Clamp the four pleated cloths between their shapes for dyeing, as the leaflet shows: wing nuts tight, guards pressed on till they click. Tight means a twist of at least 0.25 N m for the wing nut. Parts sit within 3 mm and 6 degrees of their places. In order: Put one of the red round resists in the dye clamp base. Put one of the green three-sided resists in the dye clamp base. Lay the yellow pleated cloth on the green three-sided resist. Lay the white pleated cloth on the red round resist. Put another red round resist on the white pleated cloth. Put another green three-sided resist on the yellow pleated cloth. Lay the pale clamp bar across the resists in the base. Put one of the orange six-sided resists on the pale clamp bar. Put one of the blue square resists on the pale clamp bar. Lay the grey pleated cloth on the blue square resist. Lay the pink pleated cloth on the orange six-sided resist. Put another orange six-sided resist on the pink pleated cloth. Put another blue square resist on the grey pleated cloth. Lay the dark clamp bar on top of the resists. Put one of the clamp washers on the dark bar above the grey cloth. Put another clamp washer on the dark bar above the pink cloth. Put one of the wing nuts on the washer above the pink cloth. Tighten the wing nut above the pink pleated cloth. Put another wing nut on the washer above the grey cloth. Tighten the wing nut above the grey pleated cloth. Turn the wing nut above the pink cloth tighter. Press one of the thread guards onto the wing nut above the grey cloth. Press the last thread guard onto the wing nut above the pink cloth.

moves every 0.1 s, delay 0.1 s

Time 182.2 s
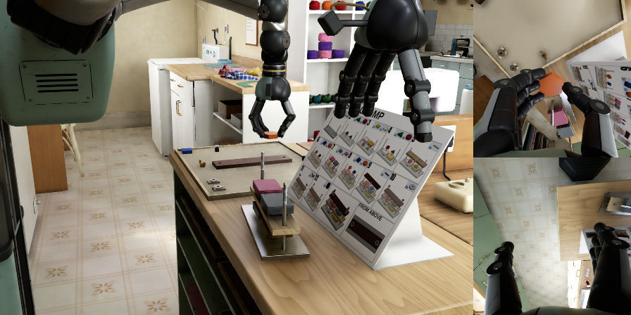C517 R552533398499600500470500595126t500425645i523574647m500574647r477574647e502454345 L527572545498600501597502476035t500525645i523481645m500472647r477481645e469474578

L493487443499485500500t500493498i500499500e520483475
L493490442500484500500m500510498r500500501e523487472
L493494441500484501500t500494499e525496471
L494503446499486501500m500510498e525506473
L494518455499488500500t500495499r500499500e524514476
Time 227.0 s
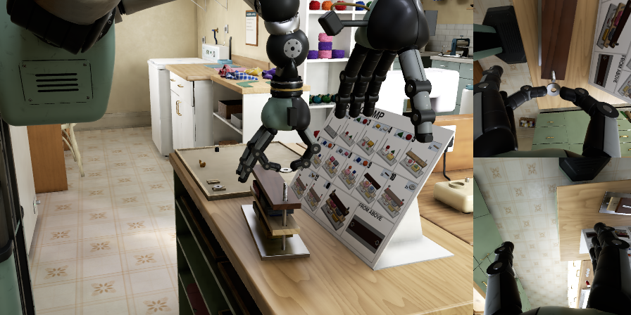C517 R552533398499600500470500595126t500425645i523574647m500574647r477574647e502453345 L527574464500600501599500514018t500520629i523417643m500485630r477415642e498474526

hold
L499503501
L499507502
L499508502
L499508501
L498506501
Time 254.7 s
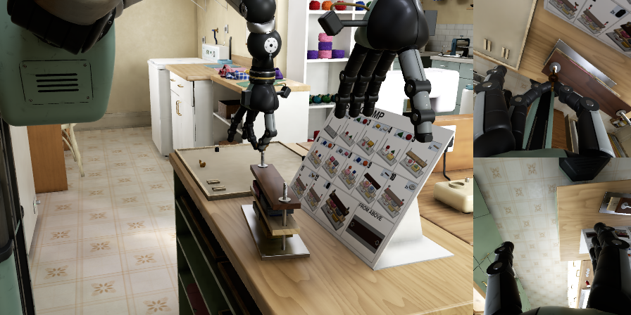C517 R552533398499600500470500595126t500425645i523574647m500574647r477574647e502454345 L517575517495600506562507422000t500509645i523422645m500493646r477422645e479466564

L499503501
L499502501
L499501501
L499501500
hold
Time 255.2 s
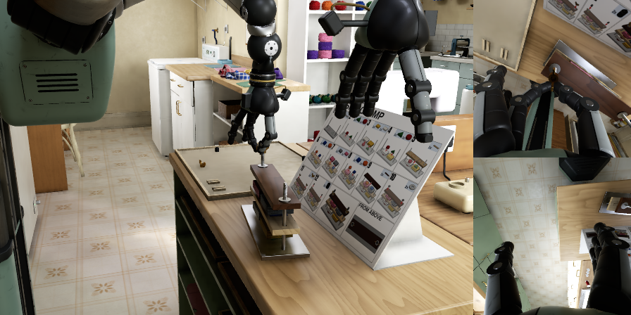C517 R552533398499600500470500595126t500425645i523574647m500574647r477574647e502454345 L517576517495600506562507422000t500509645i523422645m500493646r477422645e480467564

hold
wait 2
L498499501
hold
L498500501
L498500501
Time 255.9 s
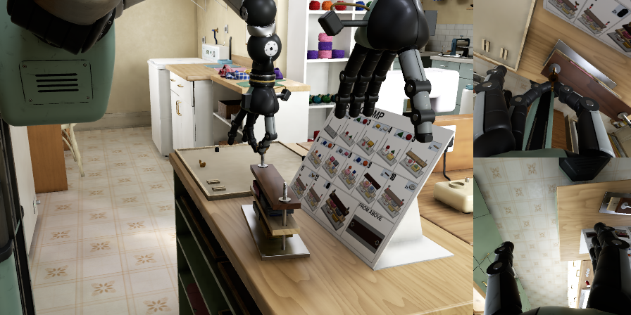C517 R552533398499600500470500595126t500425645i523574647m500574647r477574647e502454345 L517576517495600506562507422000t500509645i523422645m500493646r477422645e480467564

hold
hold
L498496500
L498493500
L498493500
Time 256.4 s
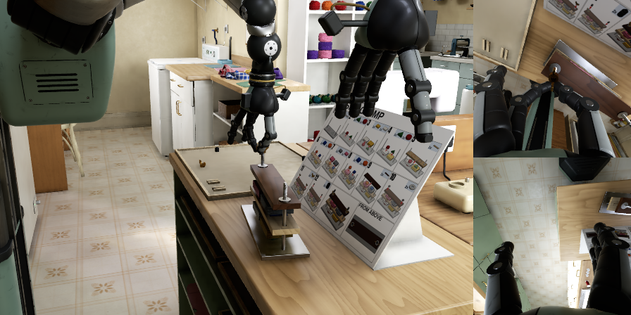C517 R552533398499600500470500595126t500425645i523574647m500574647r477574647e502454345 L517575517495600506562507422000t500510645i523422645m500493646r477422645e479467564

L498495500
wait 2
L499499501
hold
L499498501
L498493501
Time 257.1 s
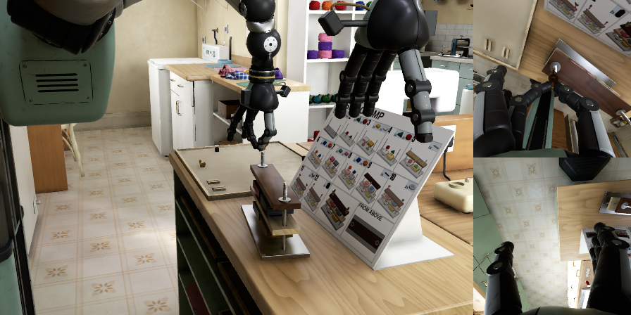C517 R552533398499600500470500595126t500425645i523574647m500574647r477574647e502454345 L516574517495600506562507422000t500510645i523422645m500493646r477422645e479466564

L499489503500498500500
L500491512500489500500
L501496524500478500500
L502506534500470500500e489508517
L503516538500466500500
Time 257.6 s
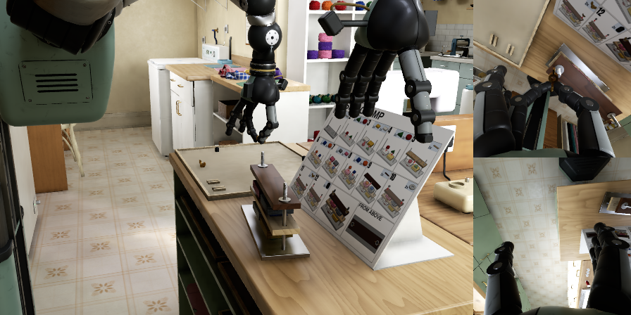C517 R552533398499600500470500595126t500425645i523574647m500574647r477574647e502454345 L517571524494600505578507437000t500509645i523422645m500493646r477422645e474466569

L504521539500466500500
L504522539501465500500
L503524539501464500500
L503528537500466499500
L503535533500470499500
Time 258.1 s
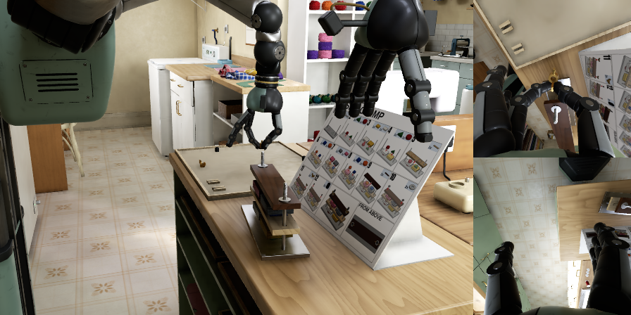C517 R552533398499600500470500595126t500425645i523574647m500574647r477574647e502454345 L520583544492600501600508499000t500509645i523422645m500493646r477422645e469478579

L502540527500476500500
L501539517501485500500e505522500
L500532507501493499500
L499521501
L498512499
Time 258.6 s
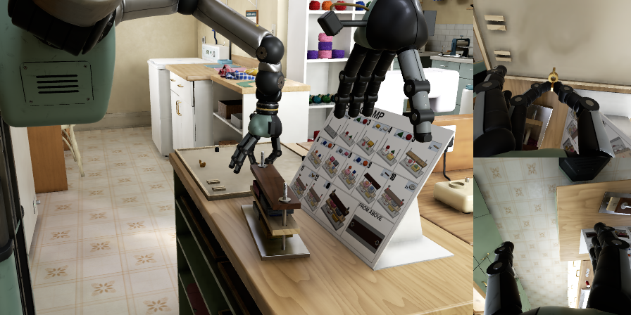C517 R552534398499600500470500595126t500425645i523574647m500574647r477574647e501454345 L521603554492600499595508530000t500509645i523422645m500493646r477422645e470489581

L499505499
L499502500
hold
hold
hold
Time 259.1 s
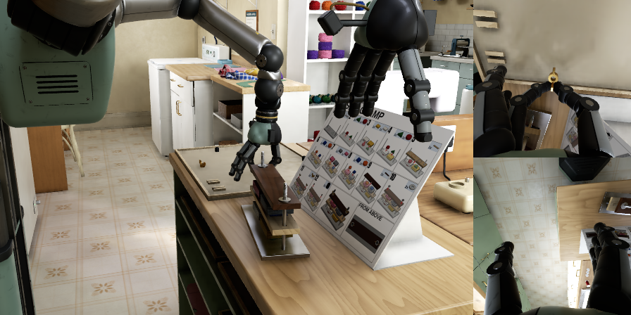C517 R552533398499600500470500595126t500425645i523574647m500574647r477574647e502454345 L521605554493600499595507529000t500509645i523422645m500493646r477422645e470490580

hold
hold
L499498500t500492496m500511495
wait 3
L499506500
L499512499499500500500
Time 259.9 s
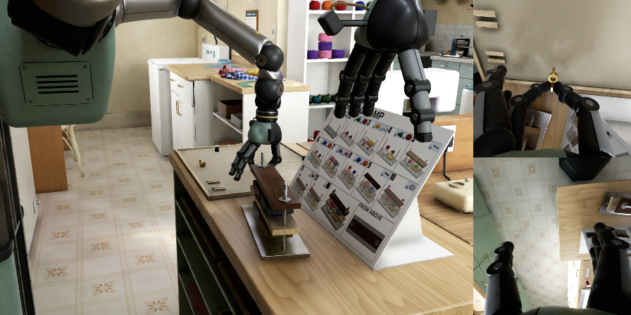C517 R552533398499600500470500595126t500425645i523574647m500574647r477574647e502454345 L521605554493600499595507529000t500509644i523422645m500493646r477422645e470491580

L499515500
L499514500
L498511500
L499506500
hold
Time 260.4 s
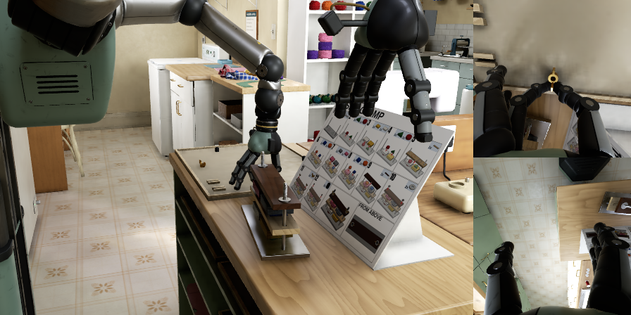C517 R552533398499600500470500595126t500425645i523574647m500574647r477574647e502454345 L521612554493600498595508529000t500509644i523422645m500493646r477422645e472495579

hold
hold
L499500500t500496498m500506498
Lt500499500m500501500
Lt500501500m500499500
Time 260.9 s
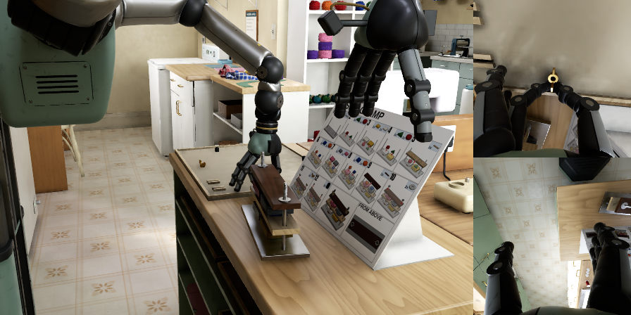C517 R552533398499600500470500595126t500425645i523574647m500574647r477574647e502454345 L521613554493600498595508529000t500509644i523422645m500493647r477422645e472495579

hold
Lt500502500m500499499
Lt500502500
Lt500506500i500498499m500495500r500498499
Lt500510500i500487493m500492500r500488494
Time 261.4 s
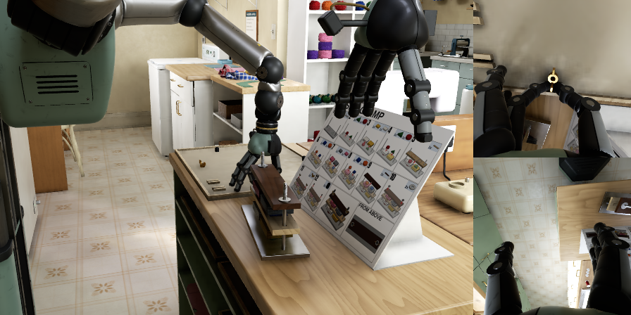C517 R552533398499600500470500595126t500425645i523574647m500574647r477574647e502454345 L521613554493600498595508529003t500511644i523422645m500490646r477422645e472495579

Lt500511500i500483490m500493500r500486492
Lt500510501i500483489m500496500r500486492
Lt500508501i500487490r500487491
Lt500506501i500491493r500489492
Lt500505501r500492493
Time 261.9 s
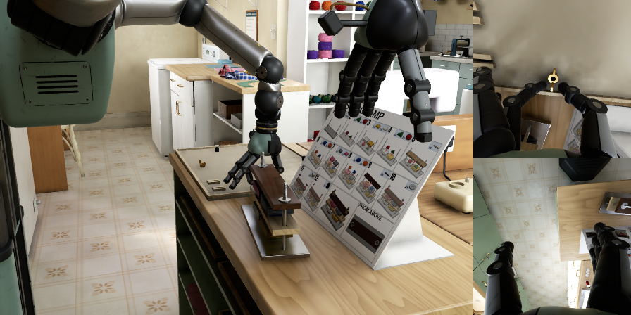C517 R552533398499600500470500595126t500425645i523574647m500574647r477574647e502454345 L521613554493600498595508529019t500520644i523402633m500484646r477404635e472495579

Li500497497r500495496
Lt500503502
Lt500502502
Lt500501502
L498498500
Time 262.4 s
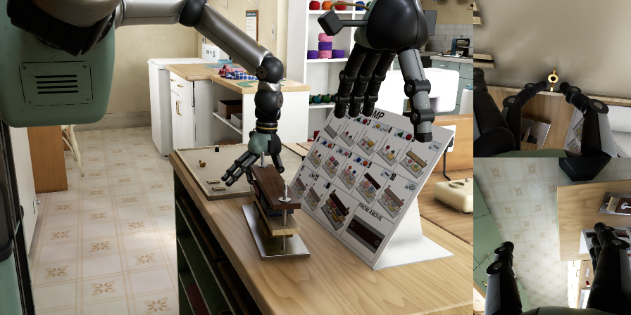C517 R552533398499600500470500595126t500425645i523574647m500574647r477574647e502454345 L521612554493600498595507529020t500521645i523398629m500484646r477397629e472495579

L498494500t500501501
L499488500t500499500
L499481500t500496499
L499480500
L499485500
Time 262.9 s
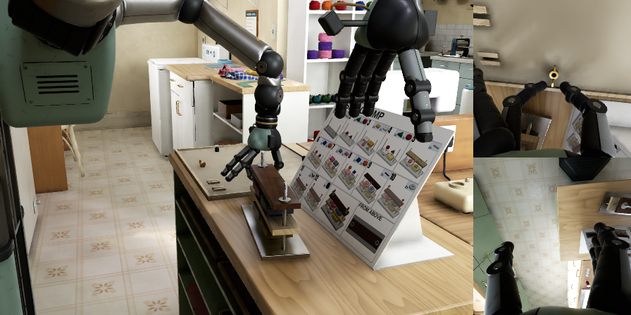C517 R552533398499600500470500595126t500425645i523574647m500574647r477574647e502454345 L521607554493600498595507529020t500521645i523398629m500484646r477397629e470491581

L499492500
L499497500
Lt500499500
hold
L499499500
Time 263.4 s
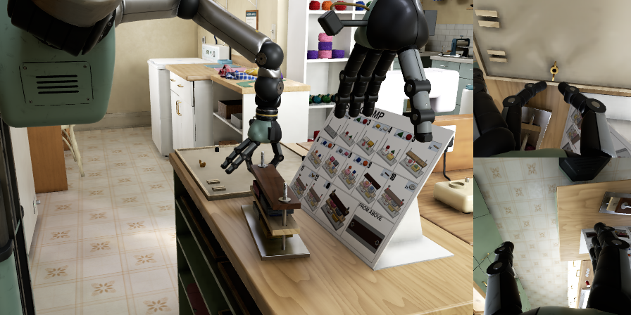C517 R552533398499600500470500595126t500425645i523574647m500574647r477574647e502454345 L521604554493600498595508529017t500518645i523398629m500484646r477397629e470490581

hold
L499499500500502500500
L499499500500504500500
L499499500500504500500
hold
L499499500500501500500
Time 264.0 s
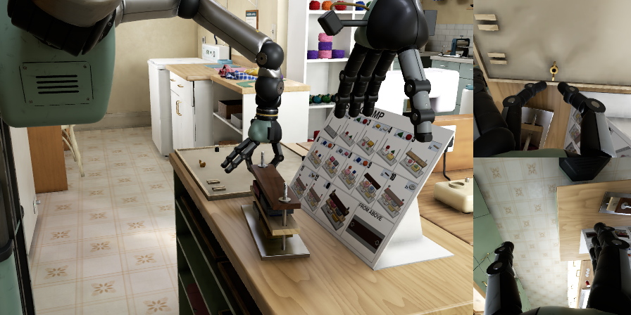C517 R552533398499600500470500595126t500425645i523574647m500574647r477574647e502454345 L521604554492600498597508525017t500518645i523398629m500484646r477397629e470490581

hold
hold
L499506499
L499512499
L498517500
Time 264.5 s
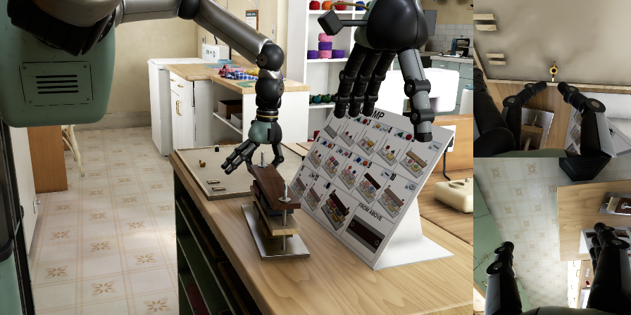C517 R552533398499600500470500595126t500425645i523574647m500574647r477574647e502454345 L521607554492600498597508524017t500518645i523398629m500484646r477397629e471491580

L499517500
L499514500
L499508500
L498503500
hold
